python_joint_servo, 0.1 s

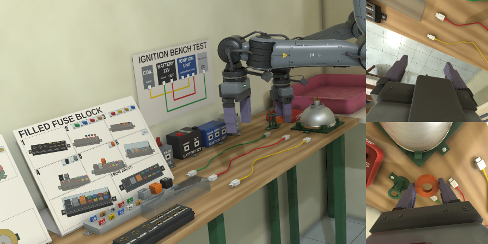R joints 8 22 -22 78 -62 -63 36, 389 -231 61, 0 0 -100, -70 71 0, 57. L joints -13 -7 18 115 -12 -101 -7, 337 318 196, 0 0 -100, 0 -100 0, 94. Torso joints 662. Base. Camera -175 1475 547, 50 -83 -25, -87 -49 -11
right.servo_j([0.137, 0.383, -0.390, 1.357, -1.075, -1.106, 0.621])
right.gripper.move(0.057)
left.servo_j([-0.229, -0.118, 0.312, 2.009, -0.211, -1.760, -0.123])
left.gripper.move(0.094)
torso.move(0.662)
base.move(0.000, 0.000, 0.000)

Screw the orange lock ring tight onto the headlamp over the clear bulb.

right.servo_j([0.121, 0.414, -0.324, 1.490, -1.361, -1.129, 0.642])
right.gripper.move(0.047)
left.servo_j([-0.230, -0.118, 0.311, 2.010, -0.211, -1.760, -0.122])
